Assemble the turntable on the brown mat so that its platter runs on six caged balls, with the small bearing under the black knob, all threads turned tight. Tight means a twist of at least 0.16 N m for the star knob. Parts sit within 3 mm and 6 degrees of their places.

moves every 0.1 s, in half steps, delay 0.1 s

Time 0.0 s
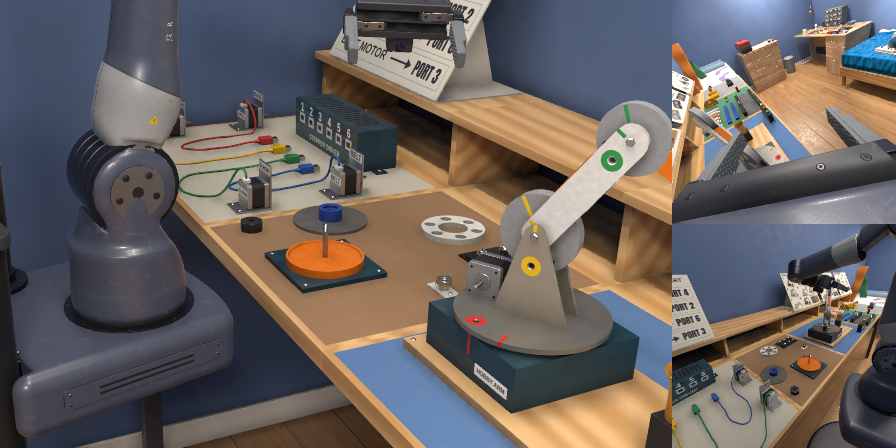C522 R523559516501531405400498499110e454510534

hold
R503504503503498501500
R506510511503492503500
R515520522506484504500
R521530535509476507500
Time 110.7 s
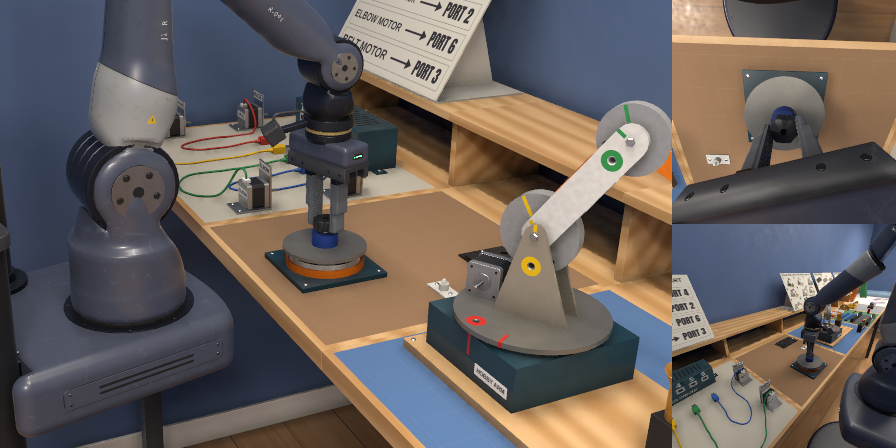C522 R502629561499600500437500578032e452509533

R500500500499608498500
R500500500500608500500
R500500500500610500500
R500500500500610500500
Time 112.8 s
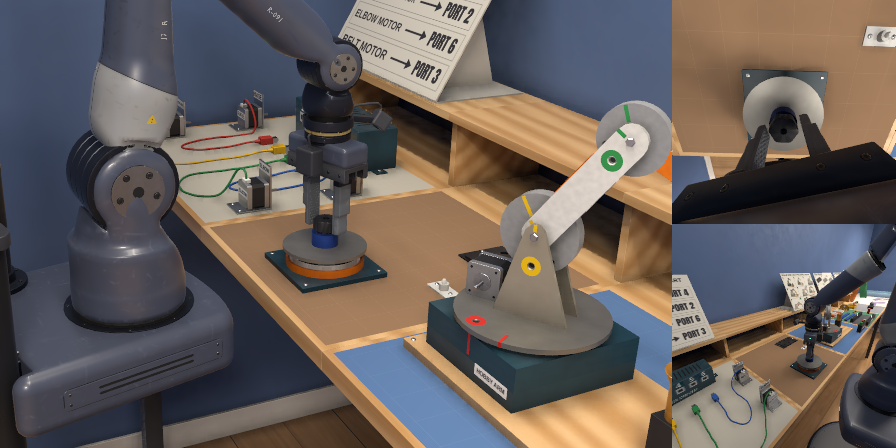C522 R502630561500600500572500431043e452509533

R500500500500418500500
R500500500500402500500
R500500500500394500500
R500500500500392500500
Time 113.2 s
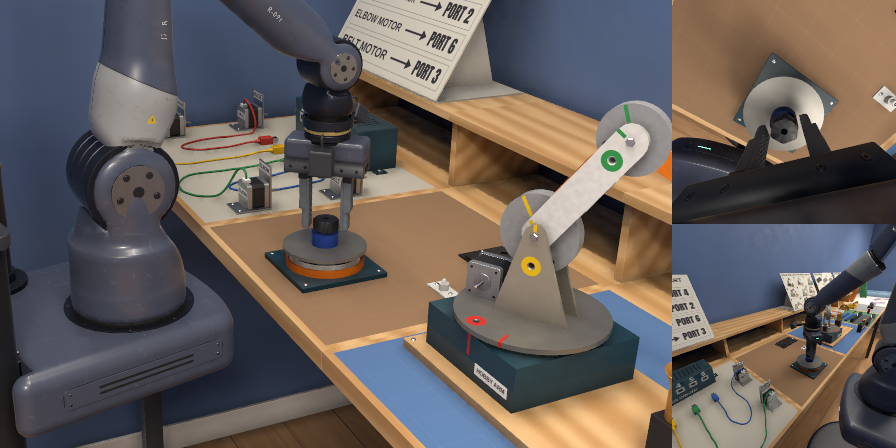C522 R501630561500600500599500488043e452509533

R500500500500392500500
R499500498500394500500
R501500497500394500500
R502498499500394500500
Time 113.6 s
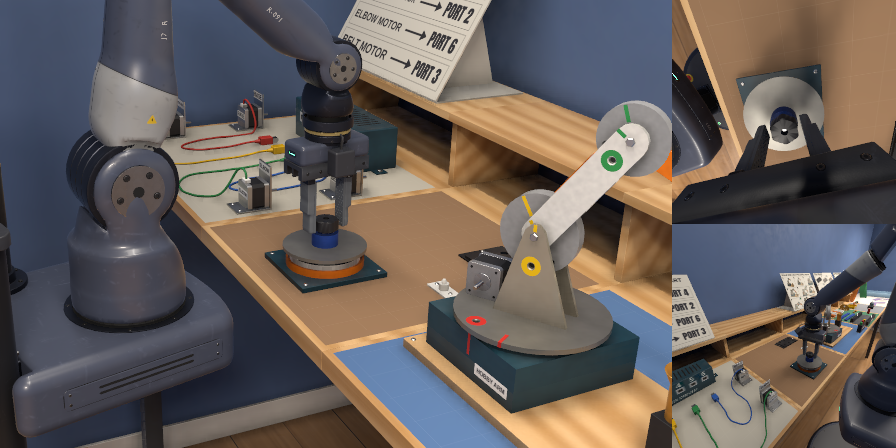C522 R501630561500600500577500564043e452509533

R500498500500394500500
R500500500500394500500
R499500498498392501500
R499500498498392501500
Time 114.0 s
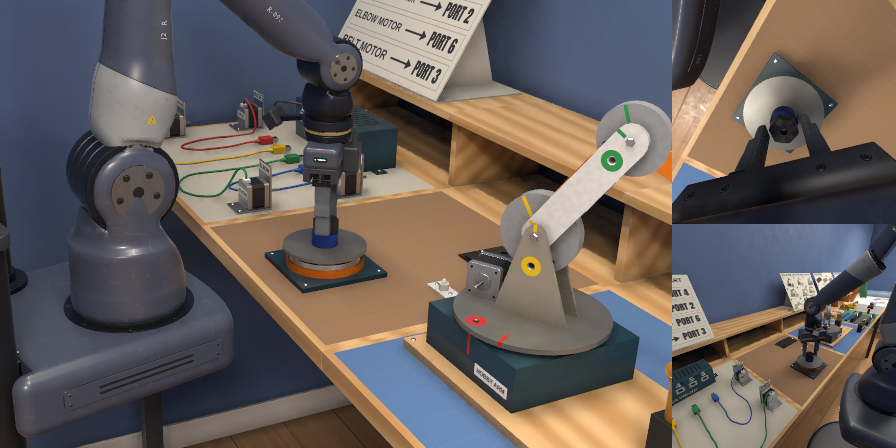C522 R502630561500600500507500600043e452509532

R500500500500390500500
R500500500500392500500
R500500500500394500500
R500500500500394500500
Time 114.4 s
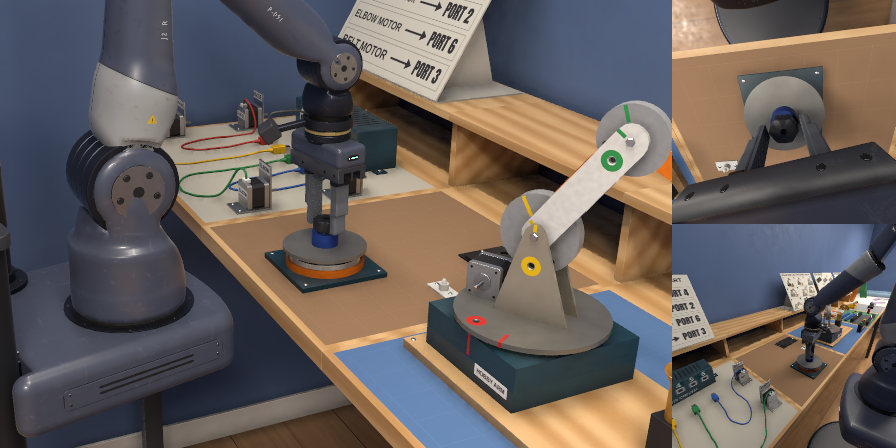C522 R502630561500600499433500574043e452509533

R499500498500390500500
R499498498500392500500
R502498499500392500500
R502500499500394500500
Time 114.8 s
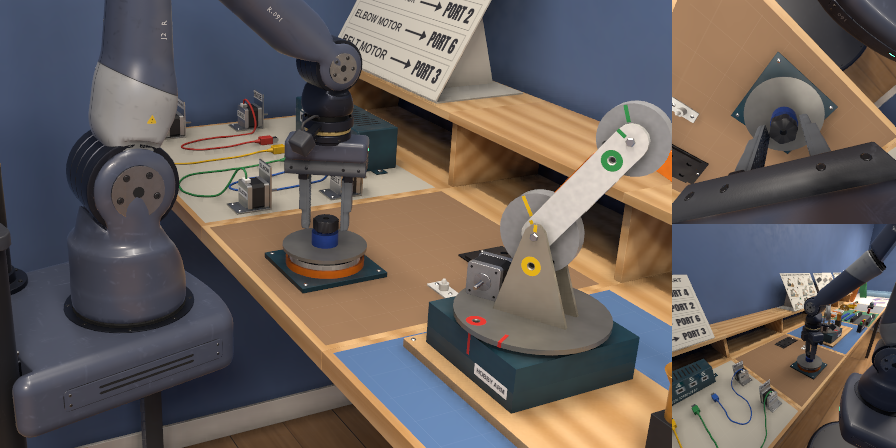C522 R501630561500600500400500502043e451509532

R499500498500392500500
R499500498500392500500
R500500500500390500500
R500500500500396500500
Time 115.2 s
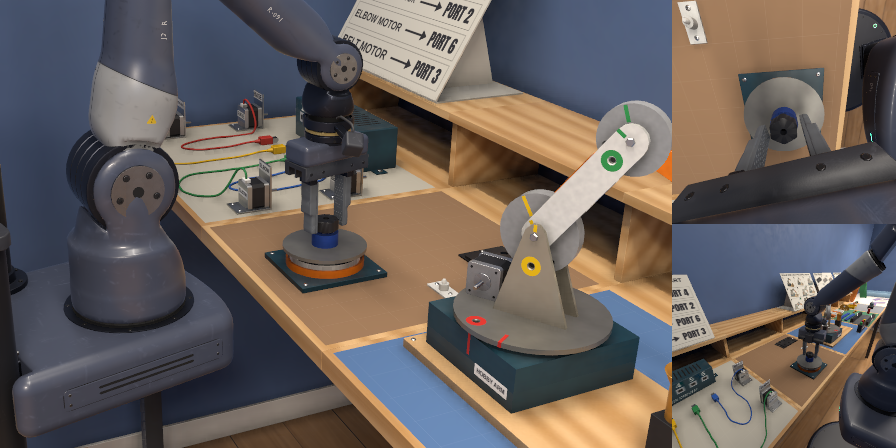C522 R502630561500600500430500428043e452509532

R500498500500424500500
R500498500500452500500
R500500500500478500500
hold
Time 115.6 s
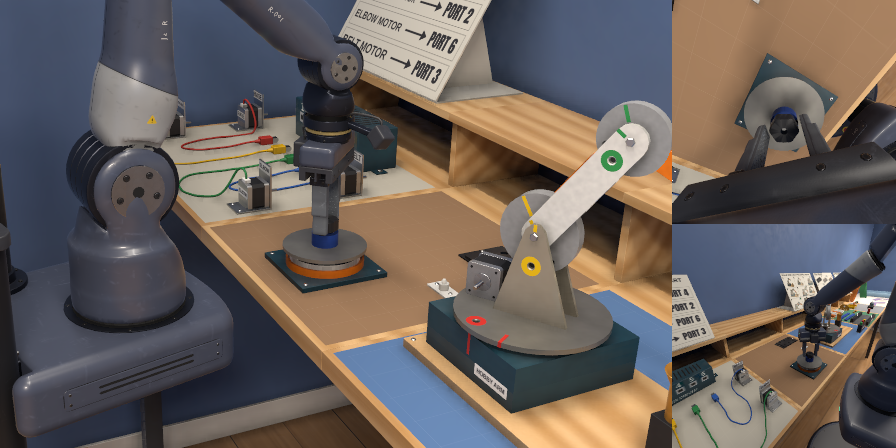C522 R502629561499600500473500404043e452509533

hold
R499500498500500500481
hold
hold
hold
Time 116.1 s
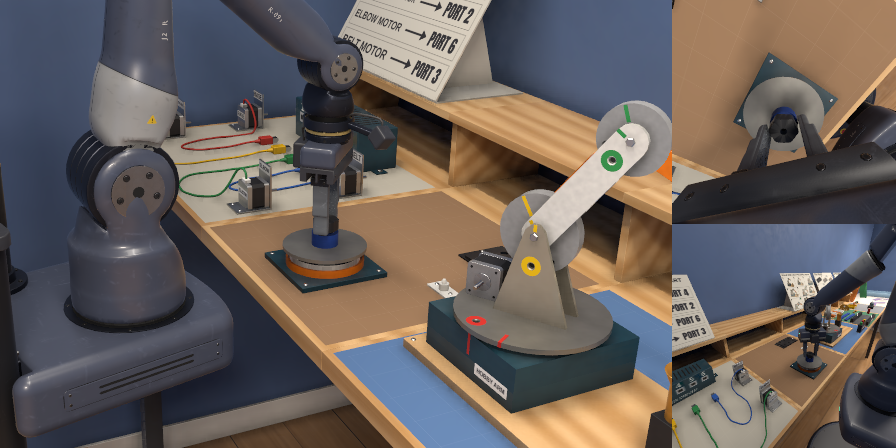C522 R501630561499600500474499403034e452509533

hold
hold
R502498499500504500500
R502498499500526500490
R502498499499552498500
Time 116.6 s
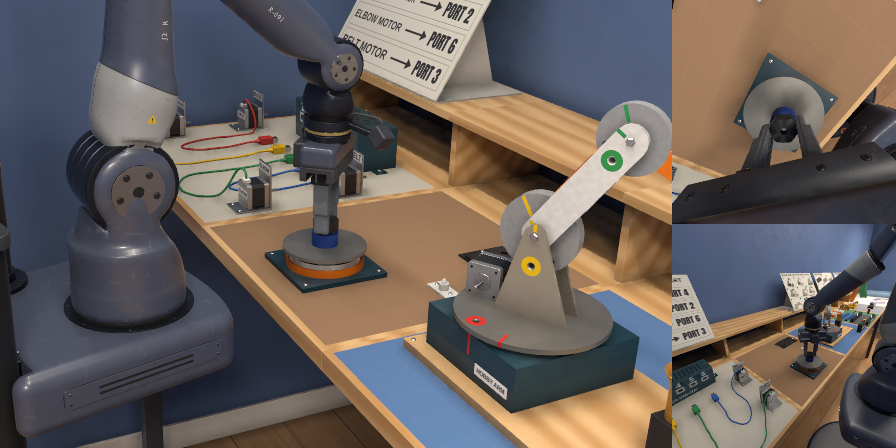C522 R501630561499600499471499404032e452509533

R502498499499578498500
R502498499500596500500
R501498497500602500500
R499498498499606498500
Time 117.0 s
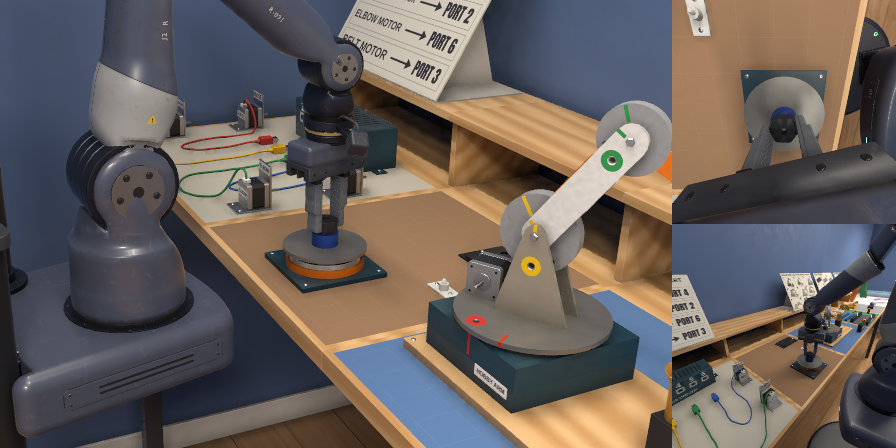C522 R502630561499600500421499439032e452509533

R499500498500604500500
R499500498500604500500
R499500498500606500500
R499500498500606500500
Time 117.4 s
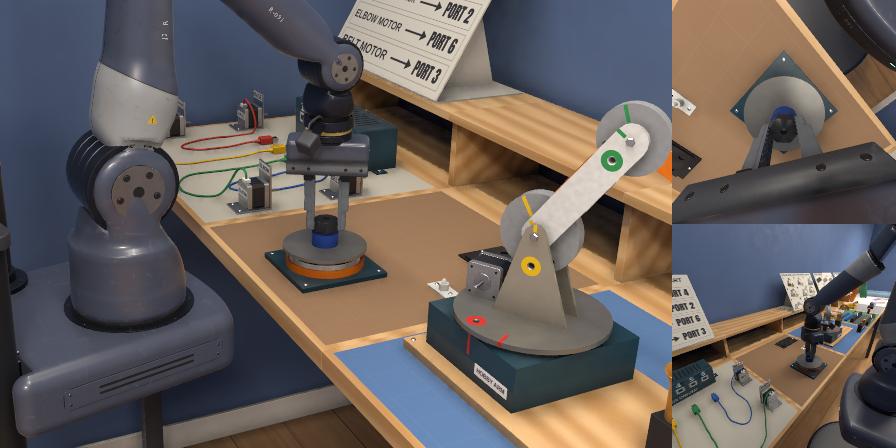C522 R502630561499600500401499513032e452509533

R499500498499606498500
R499500498499606498500
R499500498500606500500
R499500498499604498500
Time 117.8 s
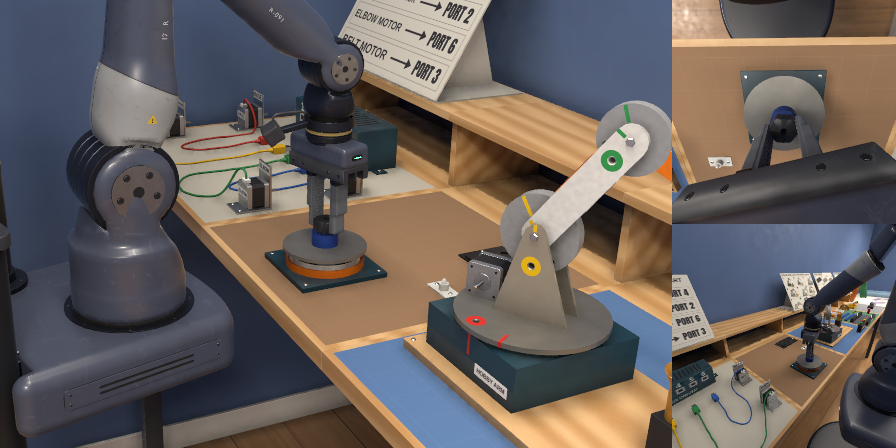C522 R502630561499600500440500580032e452509533

R499500498499604498500
R499500498500604500500
R499500498500606500500
R499500498500604500500
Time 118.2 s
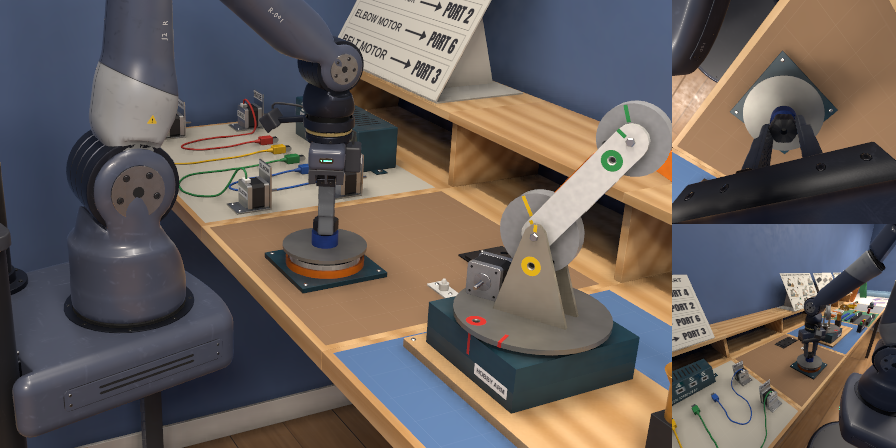C522 R502630561500600500514500599032e452509533

R497500499500606500500
R498500501500606500500
R498500501500606500500
R500500500500606500500
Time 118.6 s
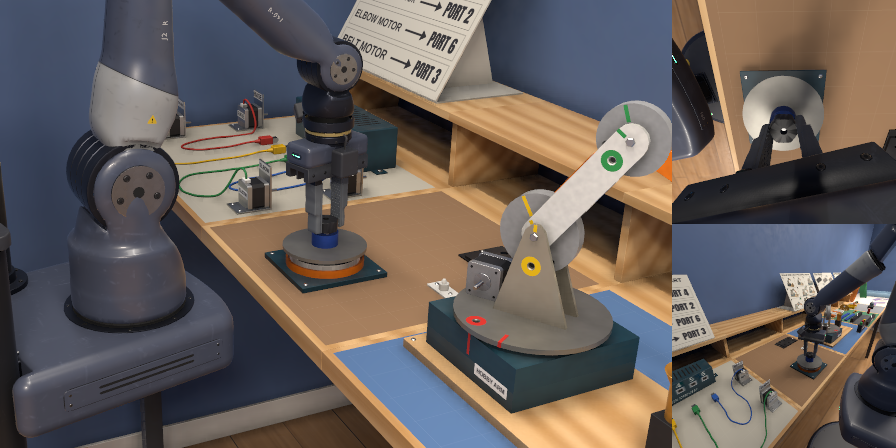C522 R502630561500600500580500560032e452509533

R500500500500606500500
R500500500500602500500
R500500500500578500500
R500500500500548500500
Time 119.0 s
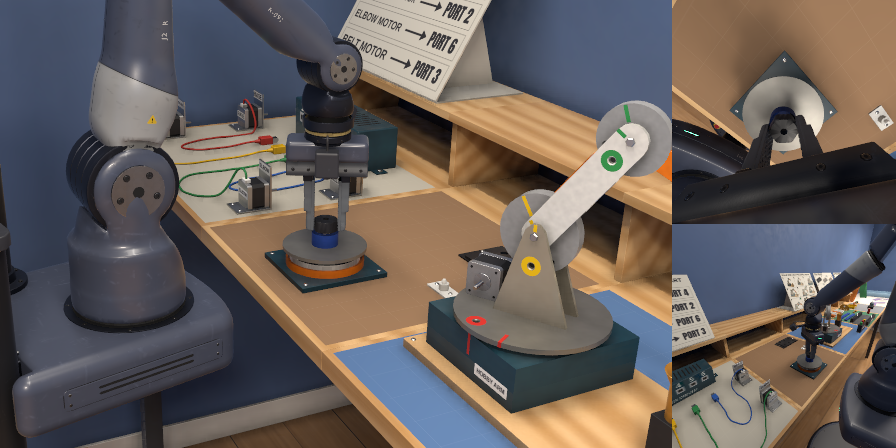C522 R502630561500600499600500492033e452509533

R500500500500524500500
hold
hold
R499500498500504500517
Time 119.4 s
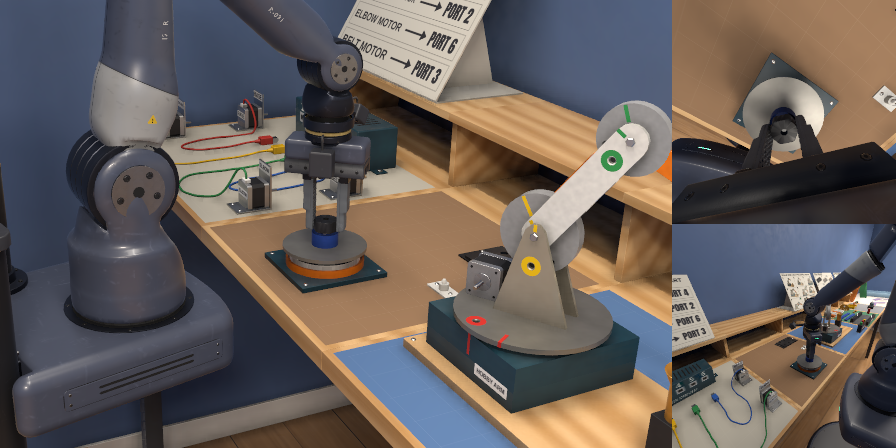C522 R502630561500600499598500478032e452509533

hold
hold
hold
R500496500502500499520
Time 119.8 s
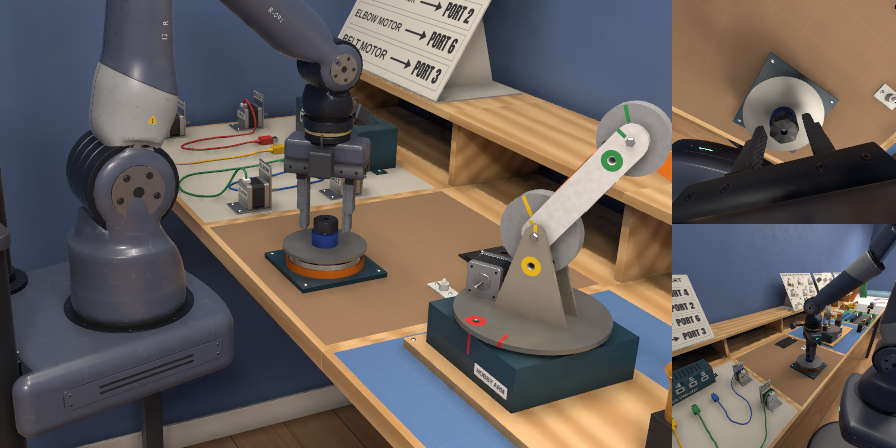C522 R502630561500600499597500476049e452509533

R500486500
R500472500500500500500
R500446500
R499424498
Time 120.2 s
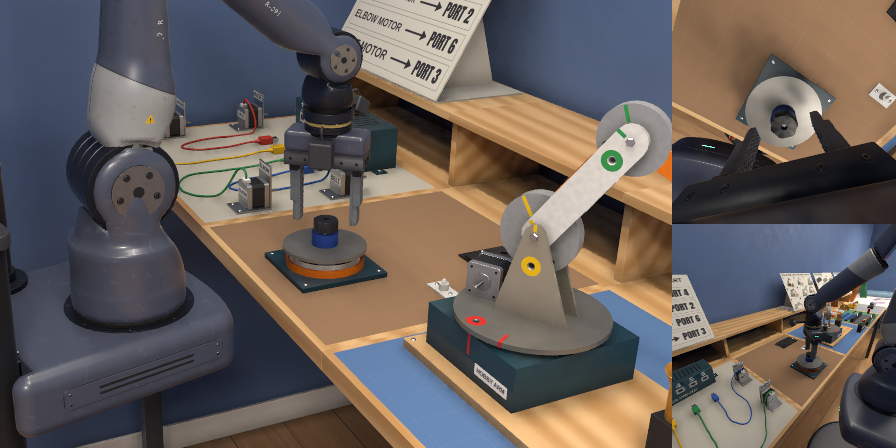C522 R502625561500600500597500476069e449509531

R499416498
R500420500
R500440500
R500462500
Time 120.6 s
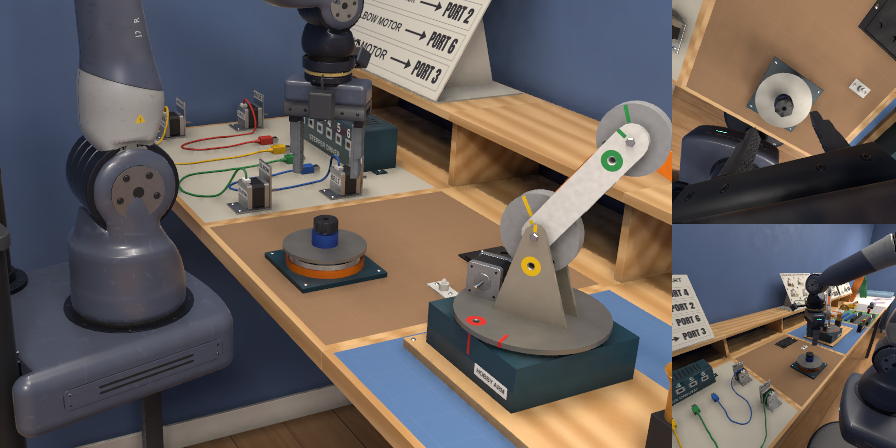C522 R501608561500600500597500476069e438508525

R502482499
R502496499
hold
hold
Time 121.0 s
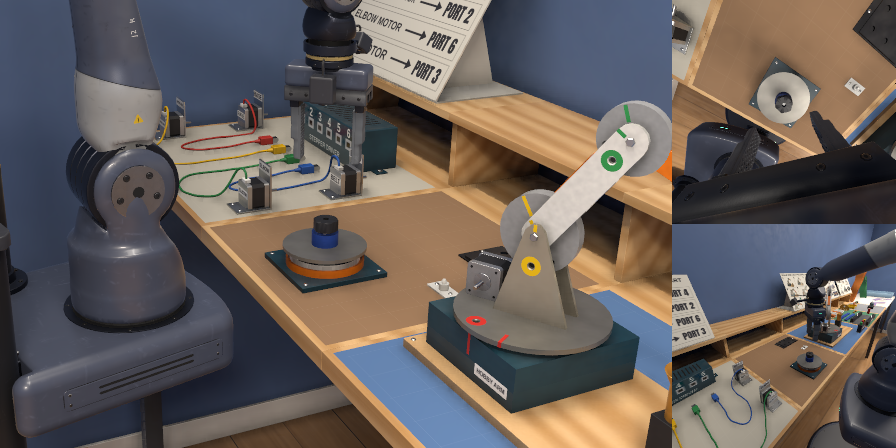C522 R502605561500600500597500476069e436508524

hold
hold
hold
hold
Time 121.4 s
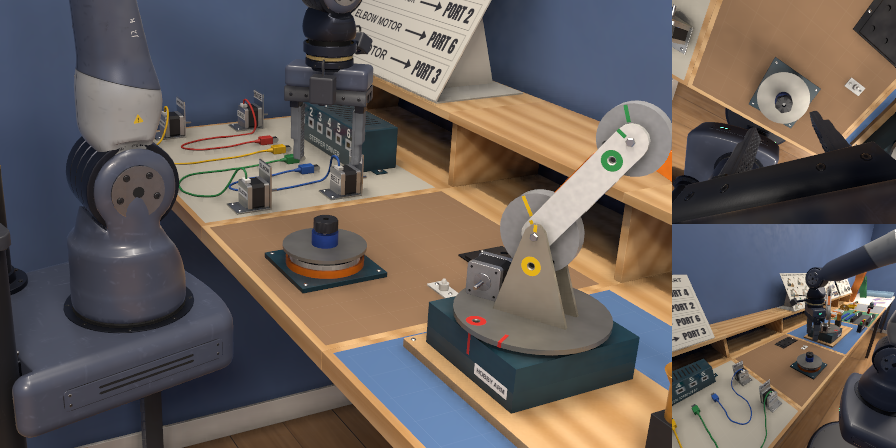C522 R502605561500600500597500476069e436508524

hold
hold
hold
hold
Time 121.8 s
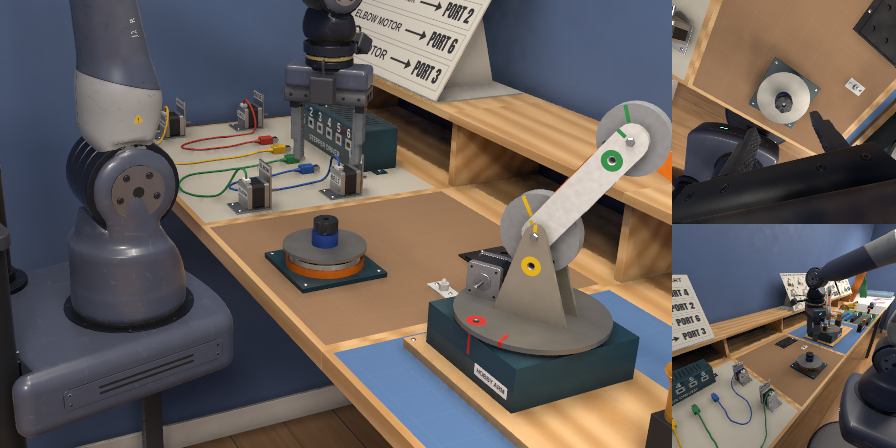C522 R502605561500600500597500476069e436508524

done
